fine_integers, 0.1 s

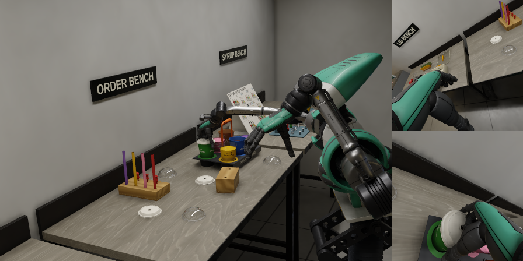R 636 -557 114, 3 -2 -100, 70 -71 3, 70, tips 15 -11 123, 15 106 124, 6 43 74, -10 40 66, -21 39 60. L 340 386 366, 0 0 -100, -100 0 0, 96, tips 15 12 123, 21 -106 124, 4 -106 125, -13 -107 122, -28 -104 102. Base. Camera 379 1559 751, 14 -96 -26, -99 -13 -5
63608,-55738,11423,28808,11863,320,7000,1524,-1094,12342,1483,10552,12367,609,4260,7443,-967,4050,6567,-2101,3874,5967,34030,38621,36640,22210,-22210,35,9600,1506,1200,12308,2111,-10566,12423,396,-10620,12530,-1256,-10690,12154,-2812,-10442,10219,0,0,0

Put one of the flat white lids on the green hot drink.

63516,-55823,11174,28842,11846,272,5222,1518,131,12632,1491,10089,12538,606,4264,7456,-971,4056,6565,-2075,3866,5972,34147,38525,36629,22207,-22207,8,9600,1506,1200,12308,2111,-10566,12423,396,-10620,12530,-1256,-10690,12154,-2812,-10442,10219,0,3,1
